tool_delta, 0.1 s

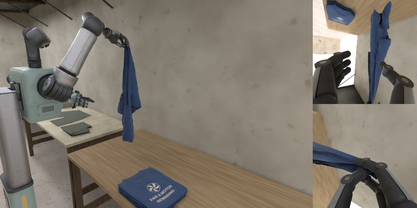R -221 -74 1474, 64 43 64, 25 -90 36, 0, tips 0 11 139, 23 -14 139, 0 20 152, -23 -14 139. L -512 356 1452, 93 29 -21, 22 1 98, 69, tips 0 44 145, 23 -42 147, 0 -43 147, -23 -43 146. Base. Camera 804, 0 24 97, 100 -1 0

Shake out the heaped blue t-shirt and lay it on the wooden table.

R497501502498486499500t500516486i500500500m500463484r500500500 L500500499500500500501t500500500i500500500m500500500r500500500 B500500500
